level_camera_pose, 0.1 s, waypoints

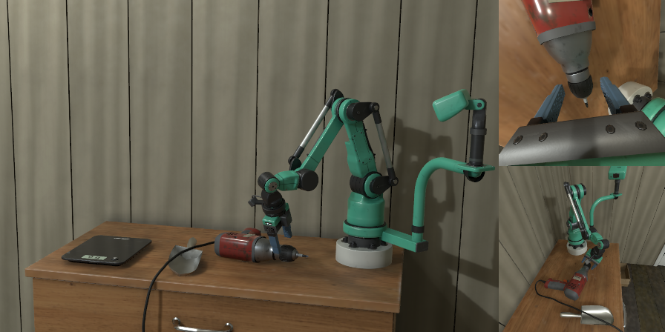R 89 501 1733, 22 90 38, 46 -44 78, 53. Camera 570, 0 18 98, 100 -2 0
R522625683522590538546456578053

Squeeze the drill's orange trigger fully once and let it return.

R516618692521595523578469554065
